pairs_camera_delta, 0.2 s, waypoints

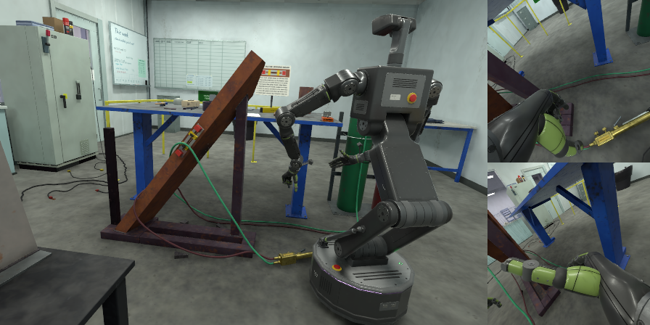R 631 19 1849, -84 51 -16, -32 -23 92, 79, tips 115 6 67, 21 100 125, 4 100 125, -12 101 122, -31 99 105. L 301 158 1660, 11 97 24, 33 19 -93, 45, tips 15 -5 124, 15 -88 126, 6 -43 74, -10 -40 66, -22 -39 60. Base. Camera 1102, 5 -96 -26

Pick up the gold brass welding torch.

R: position x=-1 y=+20 z=+6 rotation rx=+0.1 ry=+0.0 rz=-0.1 grip=-1 thumb thumb_x=+0 thumb_y=+1 thumb_z=+0 index index_x=+0 index_y=+0 index_z=+0 middle middle_x=+0 middle_y=+0 middle_z=+0 ring ring_x=+0 ring_y=+0 ring_z=+0 little little_x=+0 little_y=+0 little_z=+1 | L: position x=-1 y=+20 z=+5 grip=-1 thumb thumb_x=+0 thumb_y=+0 thumb_z=+0 index index_x=+0 index_y=+0 index_z=+0 | base forward=+0 left=+0 turn_left=+0.0
